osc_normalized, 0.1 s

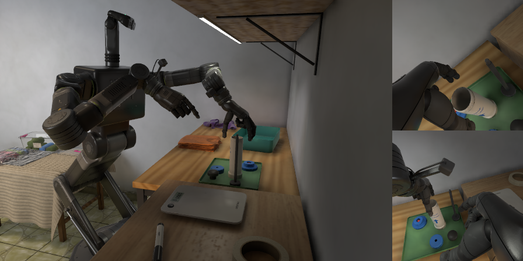R 468 -24 260, 15 66 -74, 97 -23 -1, 58, tips 15 -3 124, 15 96 126, 6 44 74, -10 40 66, -22 39 59. L 614 96 172, -1 0 -100, -96 -27 1, 85, tips 15 2 125, 23 -97 126, 6 -99 125, -10 -40 66, -22 -39 59. Base. Camera 1055 -819 437, -55 80 -24, 82 57 1

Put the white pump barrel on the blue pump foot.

[0.000, 0.000, 0.000, 0.000, 0.000, 0.000, -0.19, 0.000, 0.000, 0.000, 0.000, 0.000, 0.000, 0.000, 0.000, 0.000, 0.000, 0.000, 0.000, 0.000, 0.000, 0.000, -0.004, -0.003, -0.020, 0.000, 0.000, 0.000, -0.50, 0.000, 0.021, 0.000, 0.000, 0.012, 0.003, 0.000, 0.016, 0.000, 0.000, 0.000, 0.000, 0.000, 0.000, 0.000, 0.000, 0.000, 0.000]
